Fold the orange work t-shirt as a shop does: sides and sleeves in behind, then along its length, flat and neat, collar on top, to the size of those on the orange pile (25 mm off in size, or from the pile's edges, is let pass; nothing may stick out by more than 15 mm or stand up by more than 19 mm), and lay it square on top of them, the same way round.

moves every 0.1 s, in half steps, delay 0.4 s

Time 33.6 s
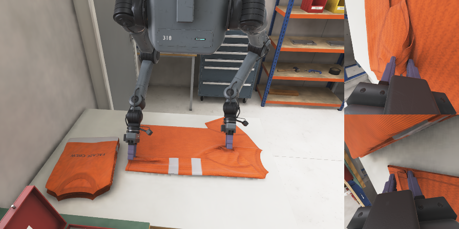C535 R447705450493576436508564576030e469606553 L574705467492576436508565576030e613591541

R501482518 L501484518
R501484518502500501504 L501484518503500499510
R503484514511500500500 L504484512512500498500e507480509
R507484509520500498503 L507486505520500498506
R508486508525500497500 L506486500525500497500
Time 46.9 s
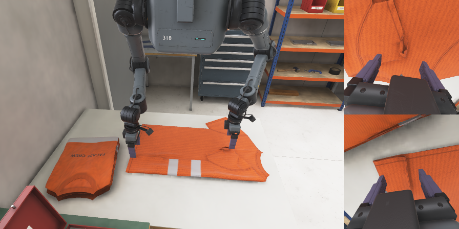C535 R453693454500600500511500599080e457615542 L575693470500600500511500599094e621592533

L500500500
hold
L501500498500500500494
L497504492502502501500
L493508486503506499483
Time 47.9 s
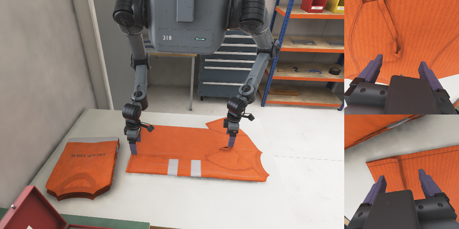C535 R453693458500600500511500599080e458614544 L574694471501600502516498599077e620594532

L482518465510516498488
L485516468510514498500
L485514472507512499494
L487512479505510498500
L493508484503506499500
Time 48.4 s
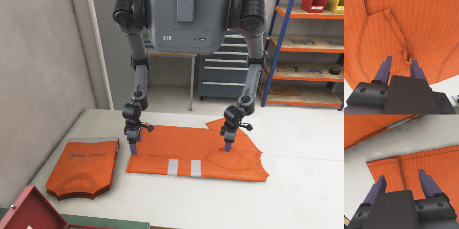C535 R453693458500600500511500599080e458614544 L570699462503599510529489595036e606607525

L497508492502502501500
L501512498
L500516500
L500518500
L500520500
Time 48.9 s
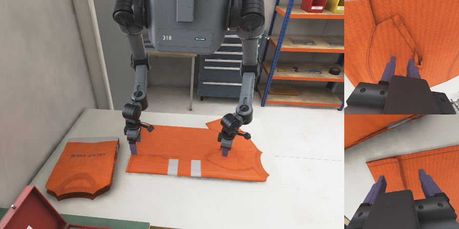C535 R453693458500600500511500599080e458614544 L567702456505599514536485592030e599613520

L500520500
L500516500
L500512500
hold
hold
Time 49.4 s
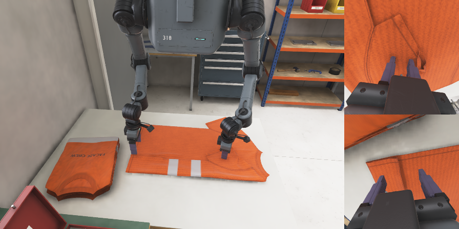C535 R453693458500600500511500599080e458614544 L567708456505599514536485592030e603614516

L502506501501500498500
hold
hold
L502506505499500502507
L503506508497500503513
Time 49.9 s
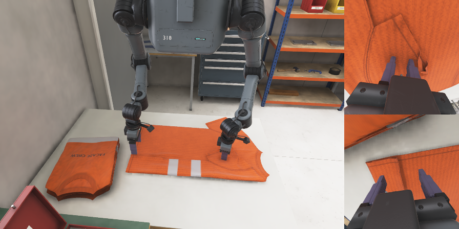C535 R453693458500600500511500599080e458614544 L567708456505599514536485592030e604614515

L504506510496500500500
L504506512498500499519
L504506512499500502500
L502506510497500501519
L502506505497500501500
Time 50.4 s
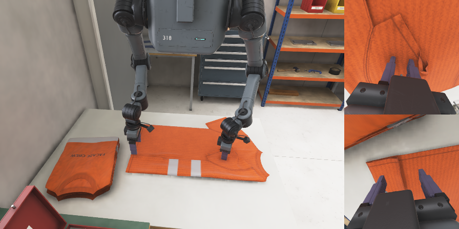C535 R453693458500600500511500599080e458614544 L567708457504599511536489592031e608612515

L501506507500500500507
L502506510500500500500
L502506510500500500507
L504506512500500500500
L502506510500500500506
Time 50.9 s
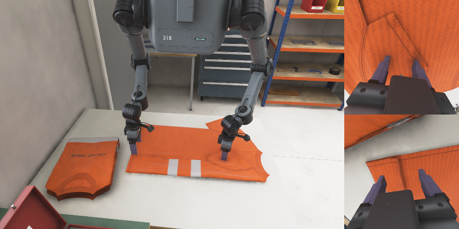C535 R453693458500600500511500599080e458614544 L568708459503600508536491593062e613609516

L504506510
L504506510500500500507
L504506512
L504506510503500499506
L504506512503500499500
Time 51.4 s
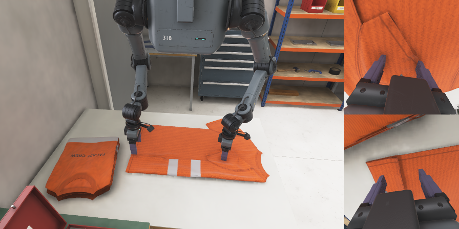C535 R453693458500600500511500599080e458614544 L569708461502600506536494593075e616607516

L504506510502500501506
L505506513
L502506510503500499500
L502504510
hold
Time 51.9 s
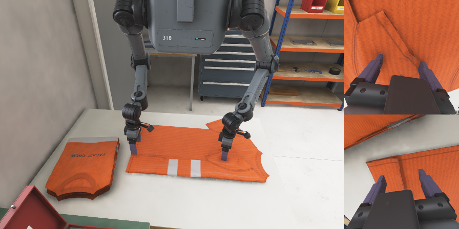C535 R453693458500600500511500599080e458614544 L570708463501600504536495593094e619605516

hold
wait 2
R498498506 L500494504
R496496509500500500495 L500484504
R497494514 L500478504
R496492514500500500490 L501474503500498500492e497492518
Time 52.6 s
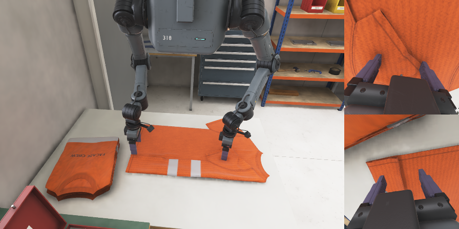C535 R453693458500600500511500599080e458614544 L570709463501600504536496593094e620605517

R495492517 L502470510498494499500e500484526
R495490522500500500489 L508468518498486499483e509474532
R495490524 L510466524497484501500e516468530
R493492521500500500497 L511466522496484500484e518466529
R494492519 L509466521496482500500e516466528
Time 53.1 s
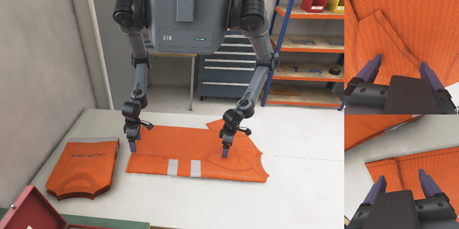C535 R452691461500600500511500599070e459612548 L570703464501600505535495593094e619602521

R495492517 L509464521497482501492e517464527
R496494514 L511464522497484501500e519462523
R499496508 L509468519496484500500e519462521
R498498506 L505482513497490501500e512476512
R497498501500502500497 Le506492502
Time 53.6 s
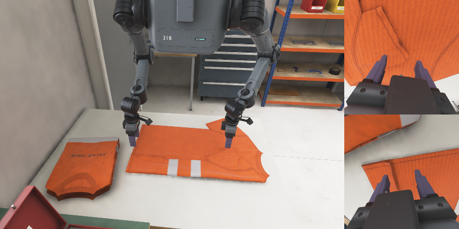C535 R450689467500600500511500599062e462608553 L573693471500600502520498598062e623593529

hold
R501500498500500500500
L500500500
hold
hold
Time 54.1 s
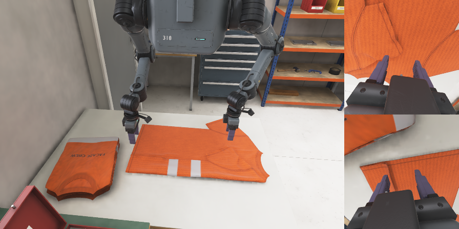C535 R450688469500600500512500599062e463607554 L574688474499600500511500599060e626588532

R500500500500500500497
R500500500500500500497
hold
hold
B496500500
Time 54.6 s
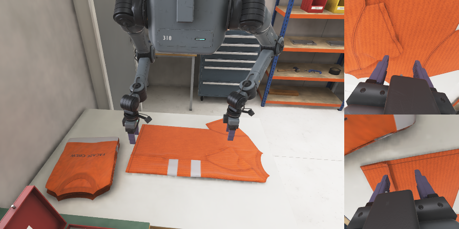C535 R450688469500600500511500599059e463607554 L574688474500600500511500599060e626588532

B485500500
B471500500
B458500499
B449500499
B444500500
B444500500
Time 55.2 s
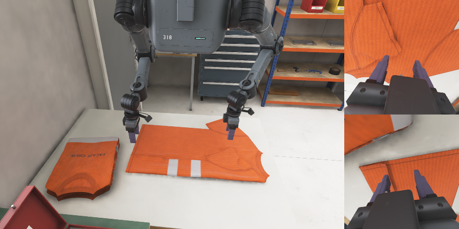C535 R451687474500600500511500599059e464607560 L575688479499600500511500599060e627588539

B450500499
B461500499
B474500500
B488500500
R498500495
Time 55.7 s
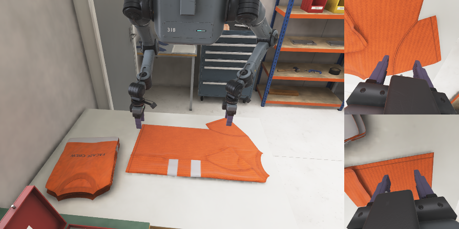C535 R455688505500600500511500599059e469607589 L579688510500600500511500599060e631588567

hold
hold
hold
hold
hold
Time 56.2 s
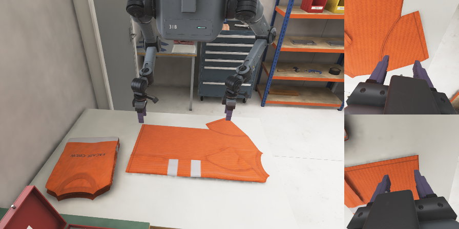C535 R456688511500600500511500599059e470607596 L580688516499600500512500599060e633588574

R500512506500500500496 L502512512500500500495
R501522513500500500492 L503522525500500500491
R504526517 L504524532
R502526516500500500491 L502524531500500500486
R499526517 L501526529
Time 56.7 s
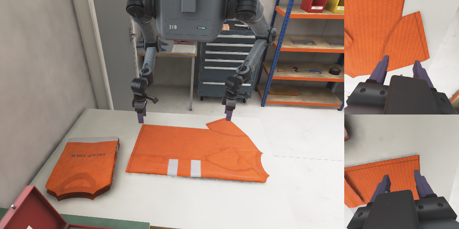C535 R456689512500600500511500599059e471607596 L580689517500600500511500599060e633587573

R500526515500500500495 L504526528500500500495
R500526515 L503526529
R500524515500498500496 L503524529500500500495
R500526515e500496504 L503524529
R503526514500500500495e489498506 L503526529500500500495
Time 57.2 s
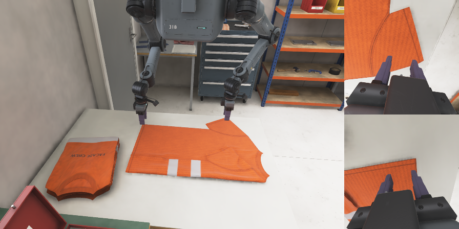C535 R456696516500600500512500599041e479605596 L581696525500600500511500599042e636586572

R499526517e496498505 L501526529
R498524514 L502524527
R501516509 L502516516
R502510501 L500510504
R501512498 L500512500
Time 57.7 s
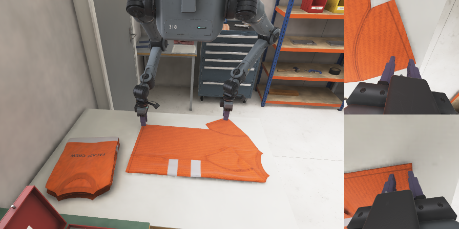C535 R456703521500600500511500599032e479605596 L582703533499600500511500599032e635586572

R501514498 L500514500
R500514500 L500514500
R499514502 L500514500
R500510500 L500510500
R500508500 L500508500
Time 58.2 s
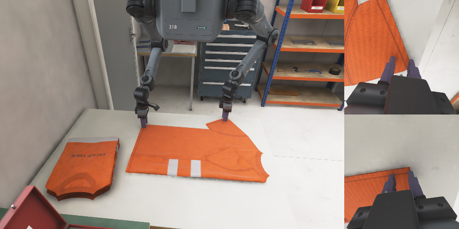C535 R457707521500600500511500599032e480605595 L582707536500600500512500599032e634588572

hold
hold
hold
R499504497500500500494 L499504497500500500495
R499504497500500500490 L500504496500500500490
R500504496500500500490 L500504494500500500490
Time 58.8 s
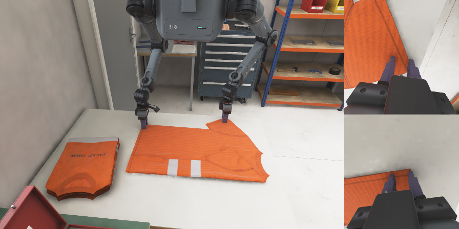C535 R457710522500600500511500599032e480606594 L582709535500600500511500599032e633589572

R499504493500500500490 L499504493500500500490
R500504496503500499494
R499504497503500499491 L500504496498500499497
R500504496500500500500 L499504493
R500504496 L500504494500500500495
R499506497500500500497 L500504494
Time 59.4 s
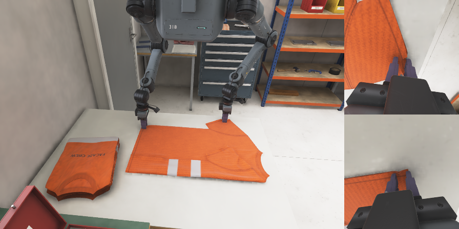C535 R457709521500600500511500599022e480606593 L582709535500600500511500599019e633590572

R500506496500500500494 L500504494500500500497
R500504496 L501504492
R500504496501500498497 L501504492500500500497
L501504492
R500506496 L500504494
